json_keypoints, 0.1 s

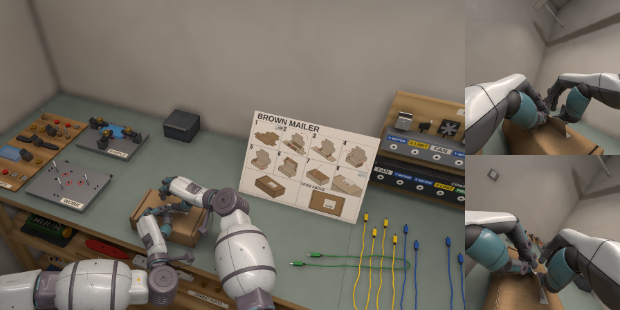R 918 4 92, 22 51 -83, 32 76 56, 23, tips 22 40 151, 30 83 154, 6 83 155. L 874 8 89, 93 1 -38, -22 -80 -56, 0, tips 19 -53 152, 31 -60 154, 6 -59 153. Base. Camera 201 -334 1009, 72 14 -68, 22 -97 3
{"right": {"points": [891.3, -57.9, 191.4, 911.2, -12.7, 79.9, 925.2, 20.0, 104.0], "thumb": [22.2, 39.9, 151.5], "index": [30.0, 83.0, 154.4], "middle": [5.9, 83.4, 154.6]}, "left": {"points": [763.2, 6.7, 134.0, 872.0, -0.2, 83.0, 876.4, 15.8, 94.1], "thumb": [19.5, -52.6, 151.7], "index": [31.2, -60.5, 153.9], "middle": [5.7, -59.4, 152.8]}, "base": [0.0, 0.0, 0.000]}

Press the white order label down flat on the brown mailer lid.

{"right": {"points": [891.8, -57.1, 185.1, 909.5, -16.8, 70.0, 927.6, 25.6, 101.1], "thumb": [21.2, 26.9, 154.5], "index": [30.0, 82.8, 154.9], "middle": [5.9, 83.6, 154.7]}, "left": {"points": [763.3, 6.8, 134.8, 872.2, -0.4, 83.9, 876.6, 15.7, 95.0], "thumb": [27.5, -73.6, 143.7], "index": [28.2, -44.5, 145.9], "middle": [6.7, -53.4, 149.8]}, "base": [0.0, 0.1, 0.000]}
